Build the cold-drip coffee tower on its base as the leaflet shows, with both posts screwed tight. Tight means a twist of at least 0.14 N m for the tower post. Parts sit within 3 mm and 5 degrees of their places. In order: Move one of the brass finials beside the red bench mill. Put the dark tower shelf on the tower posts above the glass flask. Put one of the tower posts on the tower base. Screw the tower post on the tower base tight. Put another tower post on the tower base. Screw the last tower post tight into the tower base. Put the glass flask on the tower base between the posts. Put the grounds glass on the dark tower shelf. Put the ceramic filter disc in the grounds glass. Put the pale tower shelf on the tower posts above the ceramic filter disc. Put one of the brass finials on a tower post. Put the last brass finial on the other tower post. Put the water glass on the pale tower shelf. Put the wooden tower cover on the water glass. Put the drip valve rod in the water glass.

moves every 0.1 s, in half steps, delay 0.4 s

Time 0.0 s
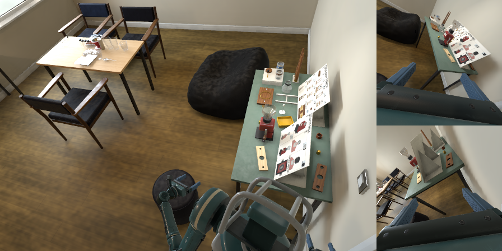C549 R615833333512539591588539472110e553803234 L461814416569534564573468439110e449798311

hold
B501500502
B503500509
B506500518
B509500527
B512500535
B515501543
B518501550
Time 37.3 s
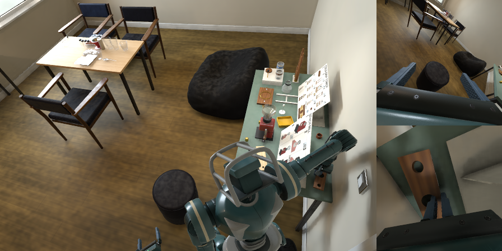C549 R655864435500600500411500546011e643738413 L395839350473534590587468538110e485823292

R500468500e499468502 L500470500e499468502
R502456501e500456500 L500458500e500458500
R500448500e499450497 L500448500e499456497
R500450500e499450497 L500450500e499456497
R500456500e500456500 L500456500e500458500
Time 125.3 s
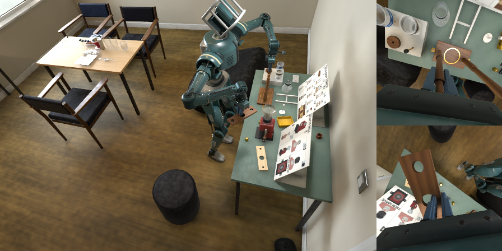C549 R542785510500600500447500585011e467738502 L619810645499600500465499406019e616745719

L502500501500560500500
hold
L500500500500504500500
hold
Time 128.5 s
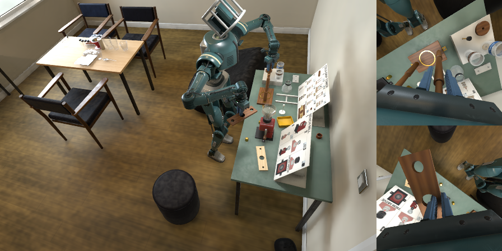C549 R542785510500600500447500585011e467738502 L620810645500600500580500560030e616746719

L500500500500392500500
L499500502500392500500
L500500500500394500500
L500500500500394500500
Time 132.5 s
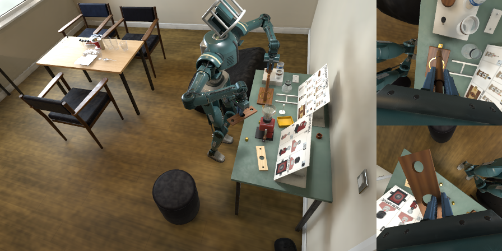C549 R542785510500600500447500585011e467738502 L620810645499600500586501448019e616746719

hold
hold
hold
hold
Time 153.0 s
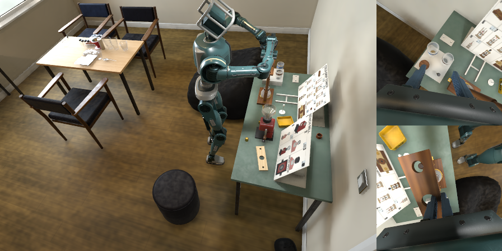C549 R608792630499600502405498530011e583743559 L630801681549587502505499400064e560744741

R500508500
R500516500
R500522500
R500524500
R501524498
R501522498
R500522500
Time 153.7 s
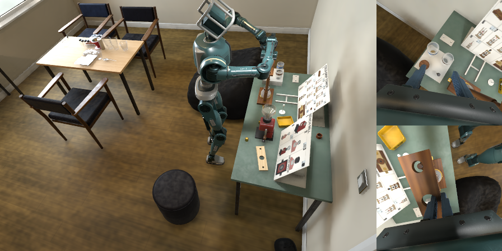C549 R608794630498600502405498530011e583745559 L630801681549587502505499400064e560744741

R500520500
R500512500
R500504500
hold
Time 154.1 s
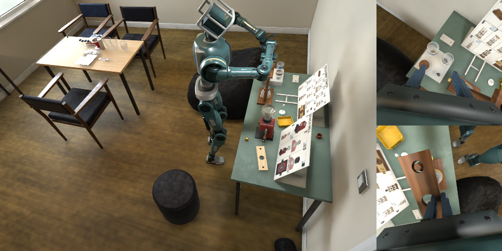C549 R608799630498600502405498530011e582747559 L630801681549587502505499400064e560744741

hold
R500520500
R500542500
R502552501
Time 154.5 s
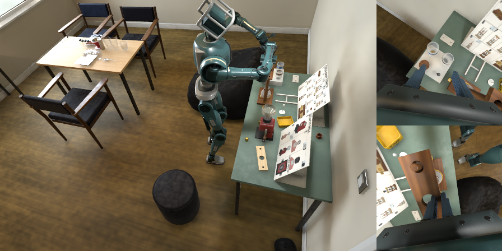C549 R608801630499600502405498530011e582749559 L630801681549587502505499400064e560744741

R502552501
R500552500
R501552498e496520505
R501554498e496518505
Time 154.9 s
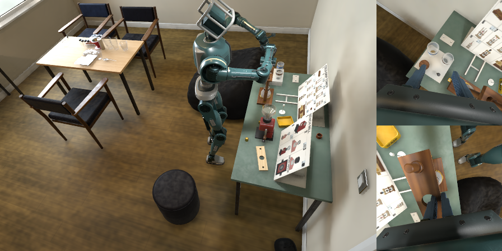C549 R608808630498600502405498530011e582751559 L630801681549587502505499400064e560744741

R502554501
R502552501
R501550498
R501542498
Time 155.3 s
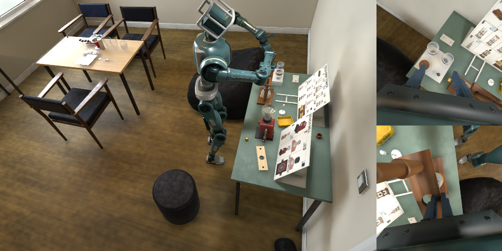C549 R608821630498600502405498530011e580758560 L630801681549587502505499400064e560744741

R501530498
R502522501
R502518501
R503510499
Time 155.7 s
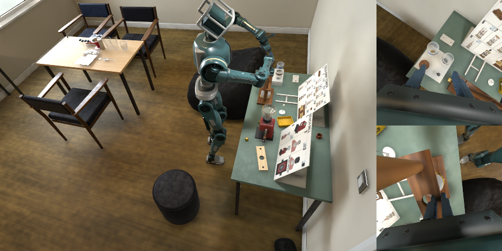C549 R608831630498600502405498530011e579762561 L630801681549587502505499400064e560744741

R501504498
hold
hold
R501504498500500500514
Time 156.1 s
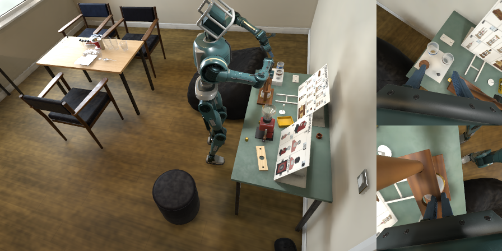C549 R608835630499600502405498530011e578765562 L629801681549587502505499400064e560744741

hold
hold
hold
hold
hold
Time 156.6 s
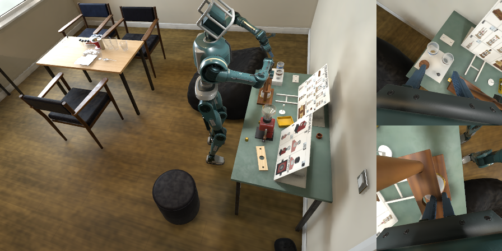C549 R608836630499600502405499530024e578765562 L630801681549587502505499400064e560744741

hold
R498482499500498500500 L509516495500502500516
R492462499498494499500 L519536487
R476448489495486498500 L529554480501504498500
R461440480493476497520 L537564477499506497500
R454432471491470496500e510456463 L542570475499506497500
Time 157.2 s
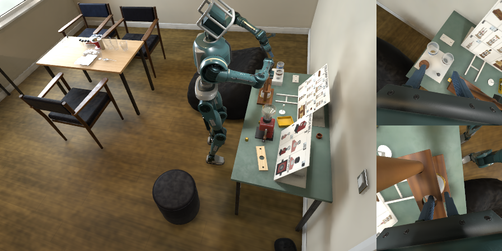C549 R608836630499600502404498530025e578765562 L630802681549587502505499400064e560744740

R453428464489468495500e509450460 L543572473501506498500
R459432455487468494500 L540572474501506498500
R465436450489468495500 L537566477499506497500
R475440443489468495500 L529552484499506497500
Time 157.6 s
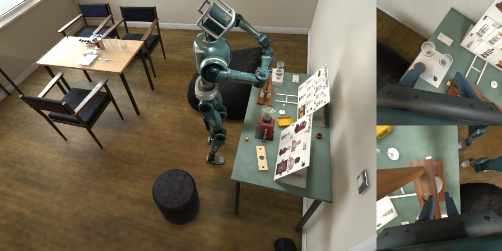C549 R603825628501600499402501519030e579760557 L636812677550587500502499400080e565748736

R485446436489470495500 L519538491
R494450430488470497500 L511520496501502498500
R501452424488470497500
R508456418489468495500
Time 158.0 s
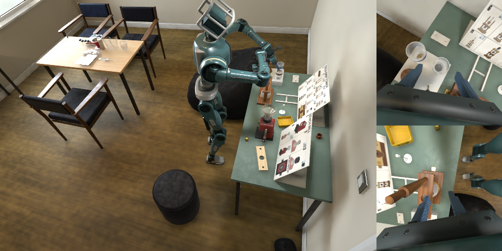C549 R594810618507599492400507495045e581750548 L645828672551586498498499400080e572756728

R517460413489466495500
R524460412489466495500e462462428
R528462412487466494500
R528464412487466494500 L500500500
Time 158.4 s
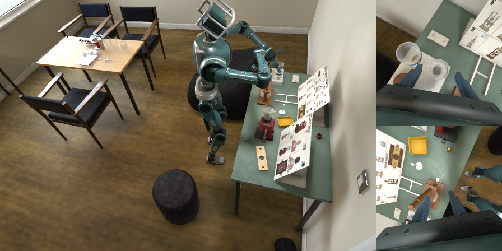C549 R593799603514598486405509471045e578742535 L648833670552586497496499400080e574758725

R530464413488466492500
R532462413488466492500
R532460413489466495500
R529458414489466495500
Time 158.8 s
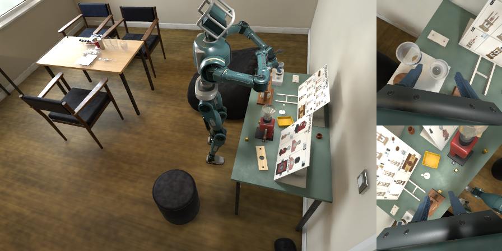C549 R598790583523596483416510446045e570734519 L648833670552585497496499400080e574758725

R528456416488466492500
R526454417488466492500
R523452418488466492500
R519452423487468494500e439488469
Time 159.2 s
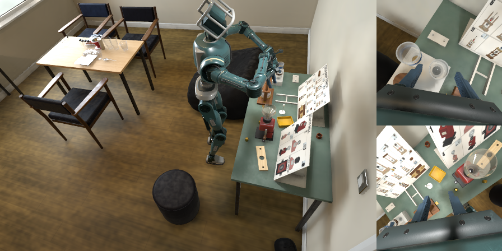C549 R606780562533593483437509423045e553730501 L648833670552585497496499400080e574758725

R515454432489470495500
R508462447493476497500
R504472462495484498500
R502484481496492498500
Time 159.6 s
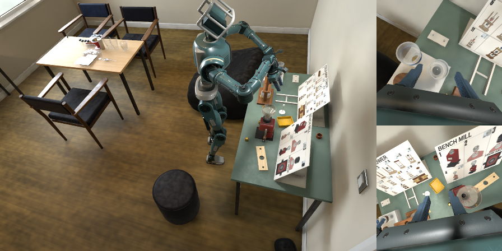C549 R611771546542590485456505410045e542729494 L648833670552585497496499400080e574758725

R502494495
hold
hold
hold
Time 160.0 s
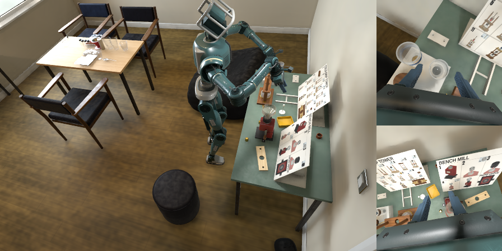C549 R614763533547587488474501404045e533728490 L648833670552585497496499400080e574758725

hold
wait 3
L502500501
hold
hold
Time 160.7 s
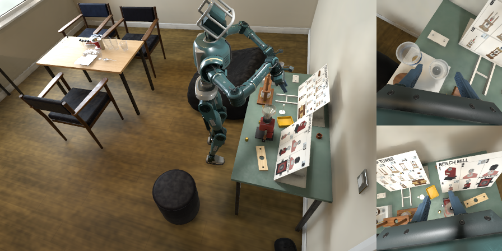C549 R614762533548587487474500403045e532728490 L648833670552585497496499400080e574758725

L501500498
hold
L502504501
L504518500
L510536498
L514546498
L514548498
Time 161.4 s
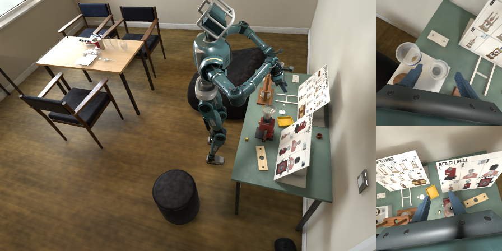C549 R614762533548587487474500403045e533728490 L648833670552585497496499400080e574758725

L512538499
L506528501
L504514502
hold
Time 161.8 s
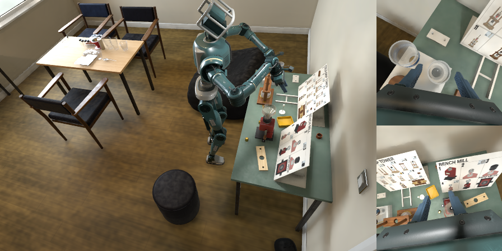C549 R614762533548587487474500403045e533728490 L650841670552586497496499400080e576763721

hold
L500500500500498500460
L500500500500498500460
L500500500500500500460
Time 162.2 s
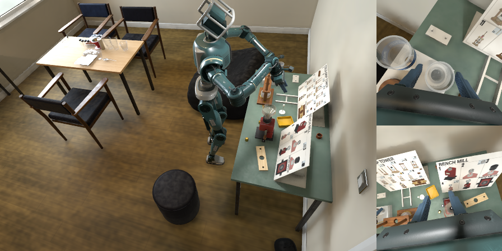C549 R614762533548587487474500403045e533728490 L652846670552585497496499400080e576765719

L500500500500502500460
L500500500500500500460
L500500500500500500490
L500500500500500500490
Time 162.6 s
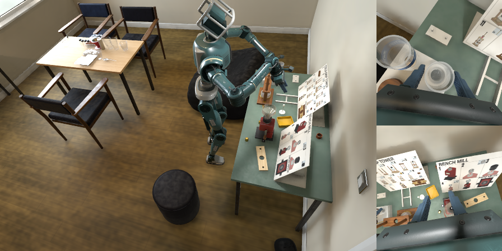C549 R614762533548587487474500403045e533728490 L652846670552585498497499400064e576765719

L500500500498500499490
hold
L500500500500500500500
hold
hold
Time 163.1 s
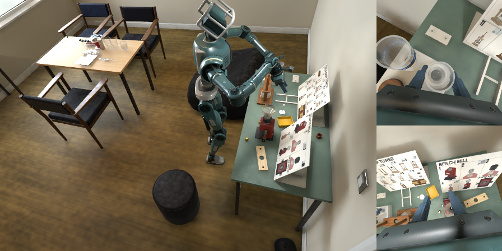C549 R614762533548587487474500403045e533728490 L652846670552585497496499400055e576765719

hold
L500478500
L500458500
L503452499
L502460501
L502476501
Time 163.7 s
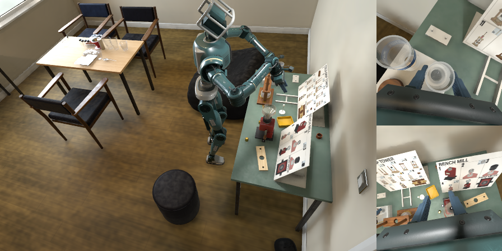C549 R614762533548587487474500403045e532728490 L652845670552585497496499400055e576764720

L500492500
hold
L500498500
L500496496
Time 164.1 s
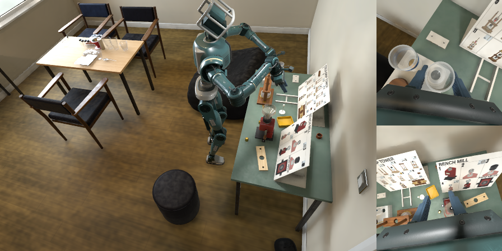C549 R614762533548587487474500403045e532728490 L652837670552585497496499400055e576761722

L503484477500504500500
L506468457500508500500
L507452435500510500500
L506444422500512500500
L502440418500512500500
L495438417500512500500e529472465
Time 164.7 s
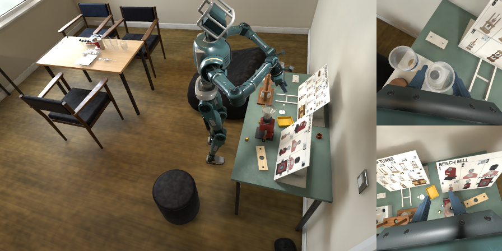C549 R614762533548587487474500403045e533728490 L652835668552585497495499400055e577760721

L486440417500514500500
L479444423500514500500
L471452432500512500500
L466458439500510500500
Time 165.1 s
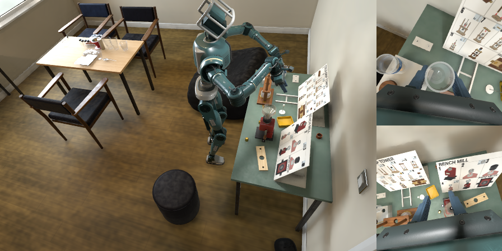C549 R614762533548587487474500403045e533728490 L653822650551585492485499401055e584755713

L456466446498510499500
L450472456498510499500
L445482467500508500500
L441492476500508500500
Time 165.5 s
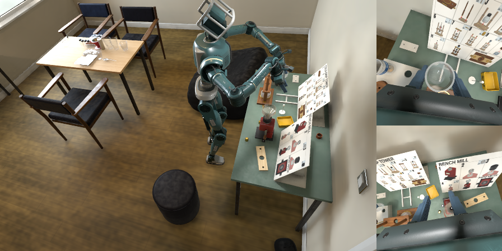C549 R614762533548587487474500403045e533728490 L649811635550585487477499403055e587751708

L435502484500510500500
L432512496500510500500
L432520505500508500500
L435528513500508500500
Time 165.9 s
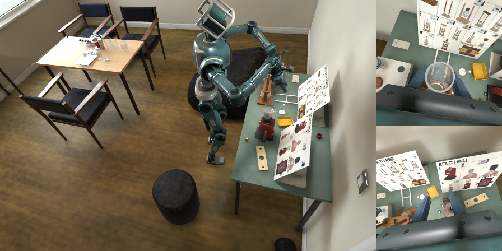C549 R614762533548587487474500403045e533728490 L638805625550585483470499405055e589750705

L453530512500508500500
L474528510
L489516506501502503500
hold
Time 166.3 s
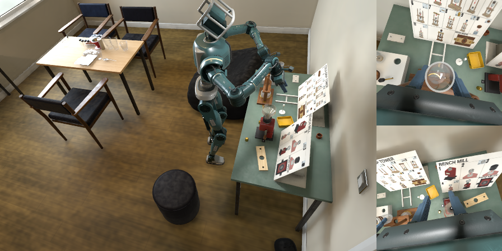C549 R614762533548587488474500403045e533728490 L622808624549585480462499407055e586753710

hold
hold
hold
hold
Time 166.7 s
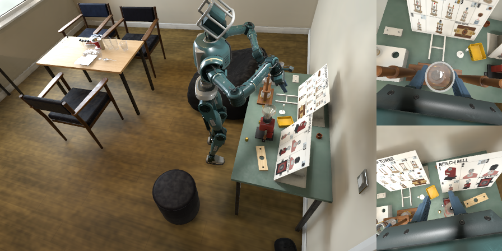C549 R614762533548587487474500403045e533728490 L616813626548585478460499409055e584755712

hold
L500510500
L500518500
L500522500
L500524500
L499526502
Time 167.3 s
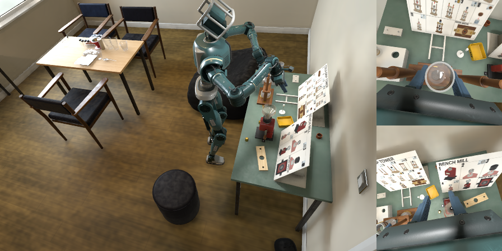C549 R614762533548587487474500403045e533728490 L616813626547585478460499409055e585754712

L499524502
L498512499
hold
hold
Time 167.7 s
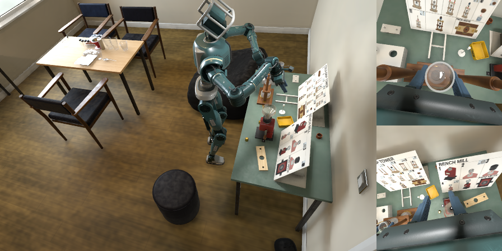C549 R614762533548587487474500403045e533728490 L616819626547585478460499409055e584758711

L500500500
L500498500
L500496500
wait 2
L498500499
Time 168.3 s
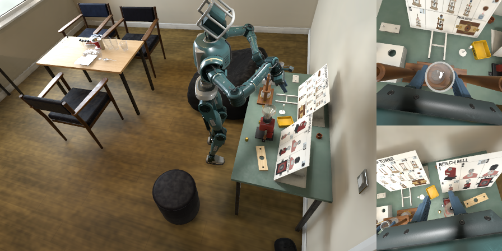C549 R614762533548587487474500403045e533728490 L616820626547585478460499409055e584758711

L498502499
hold
L500502500
hold
hold
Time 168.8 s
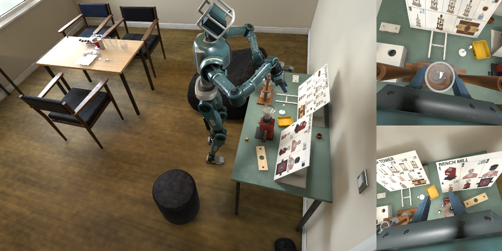C549 R614762533548587487474500403045e533728490 L616820626547585478460499409055e584758711

L500502500500500500515
hold
hold
hold
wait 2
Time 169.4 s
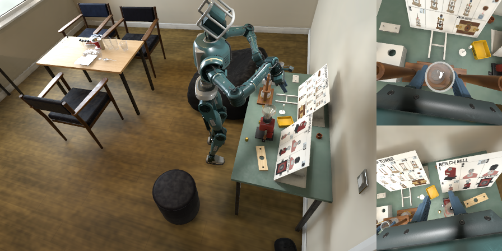C549 R614762533548587487474500403045e533728490 L616820626547585478460499409057e584758711

R506520511500498500495 L497480503
R511542525 L490464507
R516560538500498500500 L481472509
R522572545500496500500 L470490513
R523580547498496499500 L457504523500498500500
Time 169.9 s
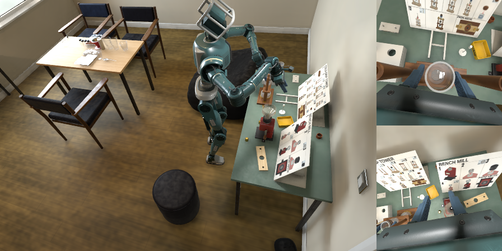C549 R614762533548587488475500403045e533728490 L616820626547585478460499409070e584758711

R524580550499496497500 L450512535500494500500
R524580550501496498500e546524525 L453518542500490500500
R522580549501496498500e543520526 L462522547501486503500
R522580549501496498500 L475526550501486503500
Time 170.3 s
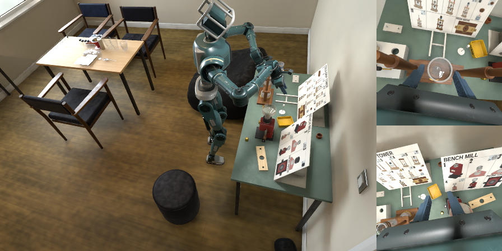C549 R617774540548587489477500403040e539731492 L612815628547585478460499409070e583756714

R523582547501496498500 L486528555500486500500
R525580548501494498500 L498528563500484500500
R522582549 L509532569501482503500e464492541
R522580549498496499500 L523538576501480503500e463490538
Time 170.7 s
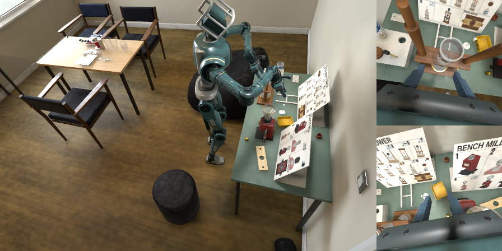C549 R623795553549587490480500402040e552738500 L601819638548586483468499405070e576759723

R522580549498494499500 L532538580500480500500e461490538
R525580548501496498500 L535540583500478500500
R523580547501496498500 L538540582499478502500
R522578545501496498500 L537538580501478503500
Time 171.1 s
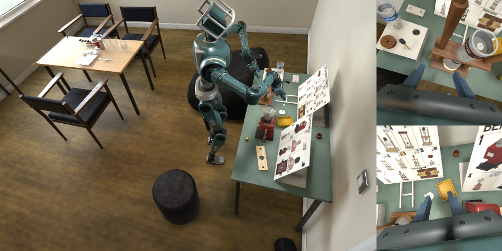C549 R628813564550586492483500401040e561747509 L602826652550586489480499402070e568758732

R521572542501496498500 L529536578502480501500
R517556531 L515532564500484500500
R511538520498498499500 L506522546500488500500
R505520509 L500510524
